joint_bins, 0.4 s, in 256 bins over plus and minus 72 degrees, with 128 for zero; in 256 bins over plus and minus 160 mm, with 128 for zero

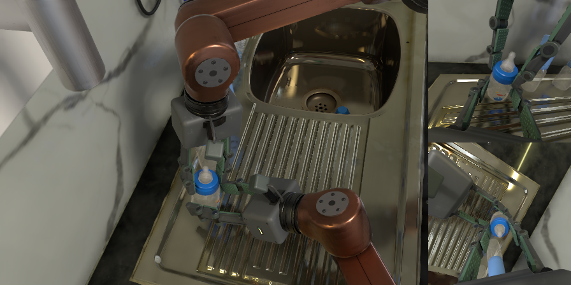R joints 102 -2 -111 11 -50 75 79, 724 154 958, 15 9 -99, 74 65 17, 47. L joints 48 54 -73 105 -15 -48 87, 729 160 898, 90 -19 -39, -25 -96 -12, 52. Torso joints 388. Camera 491 534 1578, 30 -57 -77, -94 -30 -15

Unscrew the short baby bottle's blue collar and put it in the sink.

126 124 128 119 128 132 64 70 128 128 128 128 128 128 128 79 128
